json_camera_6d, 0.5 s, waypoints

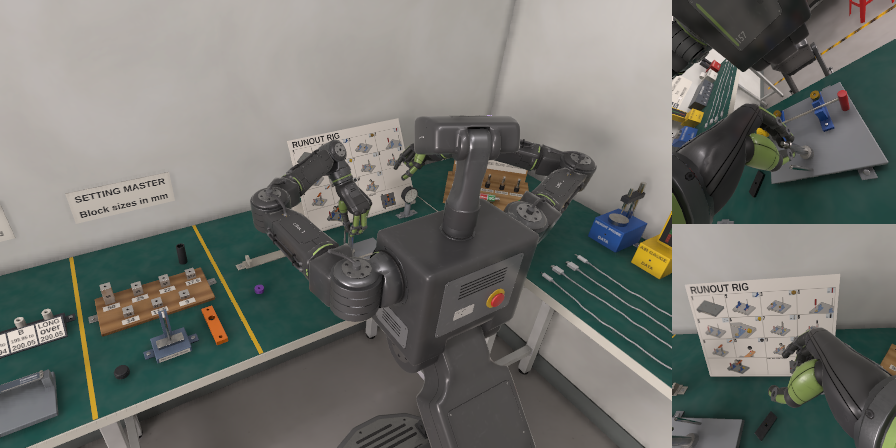R 200 -163 1443, -64 70 30, -24 -56 80, 33, tips 15 14 124, 15 80 126, 6 43 74, -10 40 66, -21 39 59. L 44 17 1336, -1 82 57, -66 -43 61, 7, tips 16 -35 125, 25 -58 126, 7 -56 124, -10 -43 56, -22 -42 51. Base. Camera 882, 2 -82 -57
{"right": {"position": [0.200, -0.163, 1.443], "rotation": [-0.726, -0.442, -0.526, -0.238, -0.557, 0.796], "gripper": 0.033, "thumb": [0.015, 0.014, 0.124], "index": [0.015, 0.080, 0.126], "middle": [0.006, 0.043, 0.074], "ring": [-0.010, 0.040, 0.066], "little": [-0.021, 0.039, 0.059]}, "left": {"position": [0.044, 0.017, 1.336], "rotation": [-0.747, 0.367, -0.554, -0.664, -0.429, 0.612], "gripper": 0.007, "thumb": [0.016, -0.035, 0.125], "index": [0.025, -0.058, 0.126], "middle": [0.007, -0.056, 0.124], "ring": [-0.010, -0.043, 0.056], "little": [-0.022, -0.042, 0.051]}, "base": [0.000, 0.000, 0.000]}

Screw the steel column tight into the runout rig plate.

{"right": {"position": [0.199, -0.163, 1.442], "rotation": [-0.727, -0.441, -0.527, -0.238, -0.557, 0.796], "gripper": 0.033, "thumb": [0.015, 0.014, 0.124], "index": [0.015, 0.080, 0.125], "middle": [0.006, 0.043, 0.074], "ring": [-0.010, 0.040, 0.066], "little": [-0.021, 0.039, 0.059]}, "left": {"position": [0.043, 0.018, 1.334], "rotation": [-0.587, 0.446, -0.675, -0.809, -0.343, 0.476], "gripper": 0.000, "thumb": [0.016, -0.034, 0.125], "index": [0.025, -0.058, 0.126], "middle": [0.006, -0.058, 0.124], "ring": [-0.010, -0.043, 0.056], "little": [-0.021, -0.041, 0.052]}, "base": [0.000, 0.000, 0.000]}
